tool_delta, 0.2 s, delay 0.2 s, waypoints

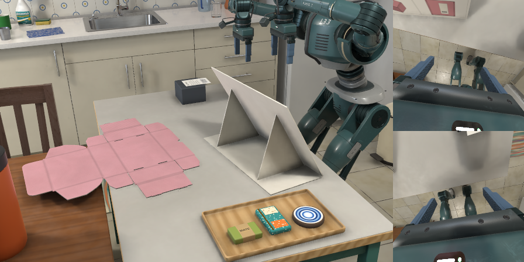R 173 515 1794, 0 100 0, -29 0 96, 110. L 289 448 1525, 0 100 0, -29 0 96, 110. Base. Camera 1515, -2 43 90, 100 4 0

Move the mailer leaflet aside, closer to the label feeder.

R500500500 L500500500 B502513499
